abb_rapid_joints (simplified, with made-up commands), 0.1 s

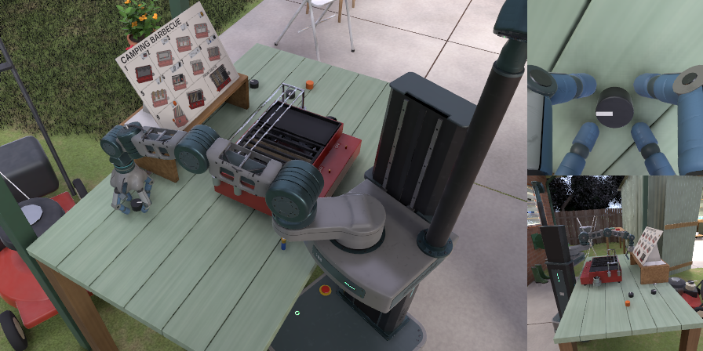R joints 36 30 76 38 -1 67 14, 413 -592 23, 0 0 -100, 17 -99 0, 57, tips 0 -38 157, 38 0 157, 0 38 158, -38 0 158. Torso joints 582. Base. Camera 731 434 1167, -44 -54 -72, -76 65 -1
MoveAbsJ [36.5,29.7,75.6,37.5,-0.6,67.0,14.4], v10, fine, tool0;
g_MoveTo 57.5;
Set_thumb [0.0,-38.2,157.4];
Set_index [38.1,0.0,157.4];
Set_middle [0.0,38.2,157.7];
Set_ring [-38.3,0.0,157.7];
Set_torso [582.1];
Set_base [0.0,0.0,0.0];

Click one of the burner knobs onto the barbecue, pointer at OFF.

MoveAbsJ [36.4,29.9,75.5,37.7,-0.6,66.9,14.4], v10, fine, tool0;
g_MoveTo 51.4;
Set_thumb [0.0,-33.2,157.4];
Set_index [33.1,0.0,157.4];
Set_middle [0.0,32.2,157.7];
Set_ring [-32.3,0.0,157.7];
